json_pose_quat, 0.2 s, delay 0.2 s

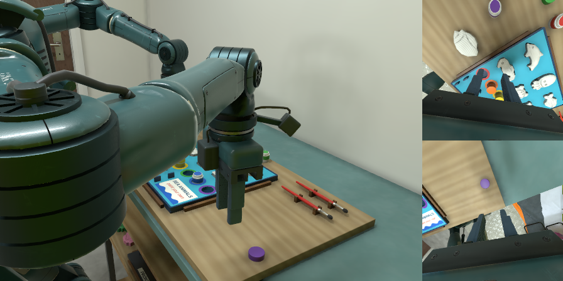R 295 -392 135, 0 0 -100, -26 -96 0, 33. L 466 53 96, 0 0 -100, 64 -77 0, 38. Base. Camera 3 -742 431, 55 75 -38, 81 -59 1
{"right": {"position": [0.295, -0.392, 0.135], "rotation": [0.001, 0.991, -0.133, 0.000], "gripper": 0.033}, "left": {"position": [0.466, 0.053, 0.096], "rotation": [0.001, 0.941, 0.339, -0.001], "gripper": 0.038}, "base": [0.000, 0.000, 0.000]}

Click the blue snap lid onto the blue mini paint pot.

{"right": {"rotation": [0.000, 0.991, -0.133, -0.001]}, "left": {"position": [0.533, 0.136, 0.096], "rotation": [0.000, 0.941, 0.339, -0.001]}}
